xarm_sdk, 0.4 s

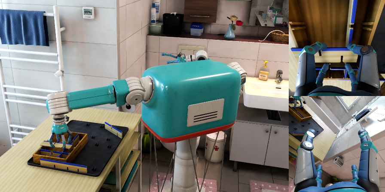R 442 -119 1201, 59 75 -30, 79 -61 1, 126, tips 0 -73 123, 72 0 123, 0 72 123, -72 0 123. L 359 554 872, 0 0 -100, 11 -99 0, 70, tips 0 42 123, 41 0 123, 0 -41 123, -41 0 123. Base. Camera -1138 797 1754, 83 -41 -38, -43 -90 1
right.set_servo_cartesian([441.6, -119.5, 1200.7, 178.1, -72.2, 53.9])
right.set_gripper_position(850)
right.move_thumb(0.0, -72.5, 123.2)
right.move_index(72.4, 0.0, 123.3)
right.move_middle(0.0, 72.4, 123.3)
right.move_ring(-72.4, 0.0, 123.3)
left.set_servo_cartesian([359.2, 554.4, 871.5, -179.8, -0.1, 6.5])
left.set_gripper_position(469)
left.move_thumb(0.0, 41.8, 122.5)
left.move_index(41.1, 0.0, 123.0)
left.move_middle(0.0, -41.1, 122.9)
left.move_ring(-41.4, 0.0, 122.7)
base.move(0.0, 0.0, 0.0)

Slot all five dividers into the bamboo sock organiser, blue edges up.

left.set_servo_cartesian([359.4, 553.4, 875.2, -179.7, -0.2, 6.5])
left.set_gripper_position(502)
left.move_thumb(0.0, 44.3, 122.5)
left.move_index(44.4, 0.0, 122.9)
left.move_middle(0.0, -44.4, 122.9)
left.move_ring(-44.6, 0.0, 122.7)
